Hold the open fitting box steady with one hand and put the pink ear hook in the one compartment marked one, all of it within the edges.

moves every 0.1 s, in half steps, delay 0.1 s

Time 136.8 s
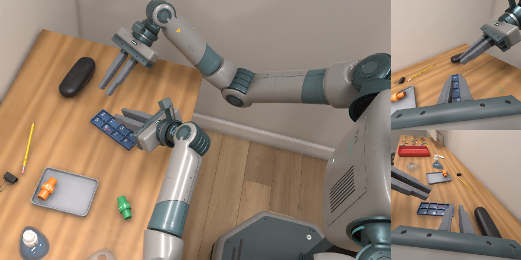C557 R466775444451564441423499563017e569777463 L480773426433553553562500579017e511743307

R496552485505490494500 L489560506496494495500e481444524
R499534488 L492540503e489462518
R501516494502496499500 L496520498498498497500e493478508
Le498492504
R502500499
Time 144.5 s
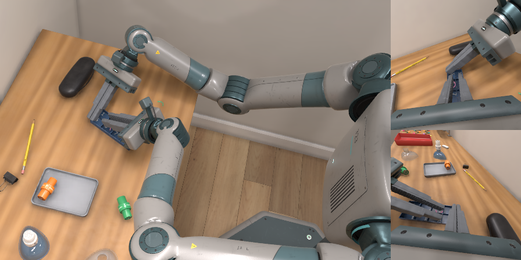C557 R459791433456567440419500559001e566777456 L471789433434558549559500581017e508731318

hold
R503502498 L502496499
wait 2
L506492495500500500540
L512490489499500498540
L528490477498500497536
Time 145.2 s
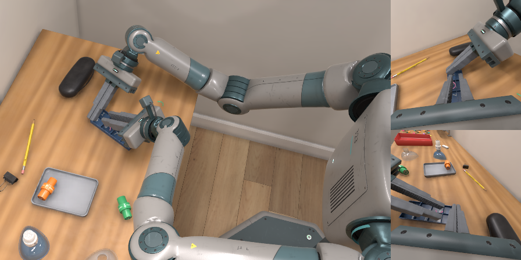C557 R459791433456567440419500559001e566777456 L471787433434558549559500581050e508730317

L542494466495500494500e494488479
L553498458494498492500e494486475
L556500455493498490500e495488476
L559504456493498490500e496494478
L555504456493500490500e498498477
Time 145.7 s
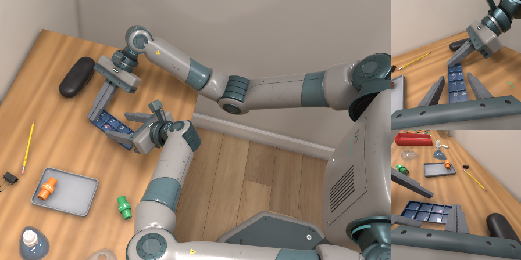C557 R459791433456567440419500559001e566777456 L480787426437562546559500581070e507728313

L544508465e499500486
L529512476496500495500
L518520487
L508522494
L503520498
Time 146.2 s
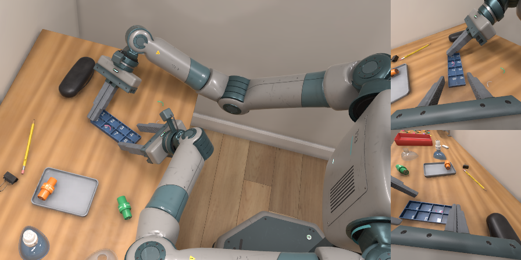C557 R459791433456567440419500559001e566777456 L488790419440567544559500581070e507729309

L500514500
hold
L502502499
hold
hold
L502498499500500500495
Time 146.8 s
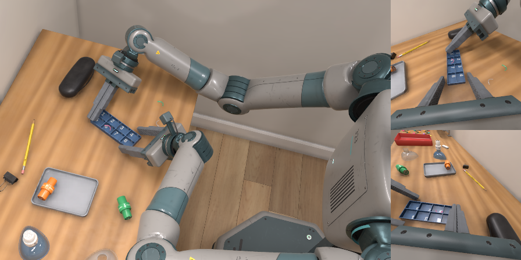C557 R459791433456567440419500559001e566777456 L488792419440567544559500581070e507730309

hold
L502498499500500500495
hold
L502498499500500500495
hold
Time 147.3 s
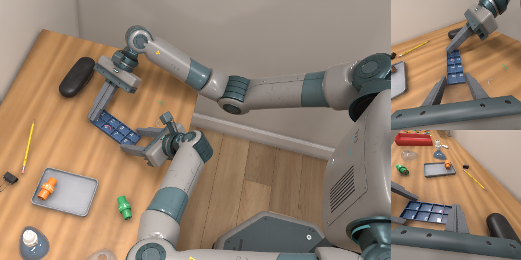C557 R459791433456567440419500559001e566777456 L489792419440567544559500581060e507730309

L502498499500500500495
hold
hold
hold
L502498499500500500495
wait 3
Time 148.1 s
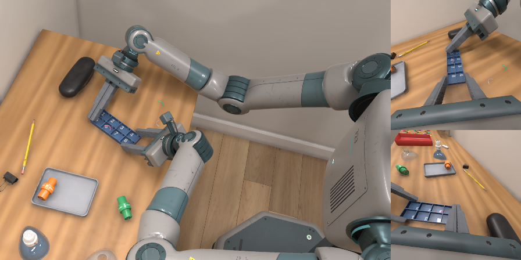C557 R459791433456566440419500559001e566777456 L489792419440567544559500581054e507730310

R502498499500500500500
hold
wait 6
R502498499500500500516
hold
hold
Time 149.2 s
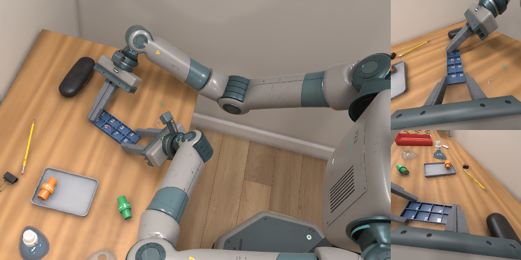C557 R459791434456567440419500559017e566777456 L489792419440567544559500581054e507730310

hold
hold
hold
hold
R500492497
